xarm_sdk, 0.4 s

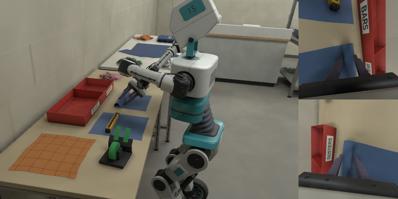R 543 -143 33, 66 19 -72, -70 -20 -69, 44. L 505 -7 33, 66 19 -73, 70 19 69, 44. Base. Camera -272 1360 770, 36 -84 -42, -91 -41 5
right.set_servo_cartesian([542.6, -142.8, 32.7, -136.4, 0.1, -74.3])
right.set_gripper_position(290)
left.set_servo_cartesian([504.9, -7.4, 32.9, 136.7, -0.2, 105.6])
left.set_gripper_position(291)
base.move(0.0, 0.0, 0.0)

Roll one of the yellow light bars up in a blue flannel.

right.set_servo_cartesian([527.0, -147.5, 33.4, -153.6, -0.2, -74.6])
right.set_gripper_position(323)
left.set_servo_cartesian([490.3, -12.5, 33.5, 153.7, -0.1, 105.6])
left.set_gripper_position(318)
base.move(-0.1, -0.1, 0.0)
